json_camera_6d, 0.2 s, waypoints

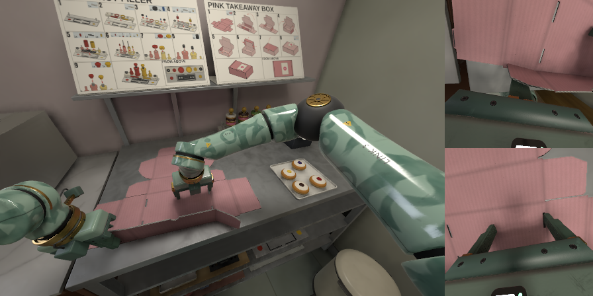R -100 154 525, -10 64 77, 95 -18 27, 100. L -277 242 377, 21 69 69, 95 -32 3, 0. Base. Head -18 35. Camera 443, 0 -82 -57
{"right": {"position": [-0.100, 0.154, 0.525], "rotation": [-0.307, -0.750, 0.585, 0.947, -0.179, 0.268], "gripper": 0.100}, "left": {"position": [-0.277, 0.242, 0.377], "rotation": [-0.247, -0.647, 0.721, 0.946, -0.323, 0.034], "gripper": 0.000}, "base": [0.000, 0.000, 0.000], "head": [-0.315, 0.612]}

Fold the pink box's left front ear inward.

{"right": {"position": [-0.098, 0.165, 0.533], "rotation": [-0.316, -0.740, 0.593, 0.944, -0.183, 0.274], "gripper": 0.100}, "left": {"position": [-0.265, 0.219, 0.409], "rotation": [-0.249, -0.656, 0.712, 0.946, -0.322, 0.035], "gripper": 0.000}, "base": [0.000, 0.000, 0.001], "head": [-0.315, 0.612]}
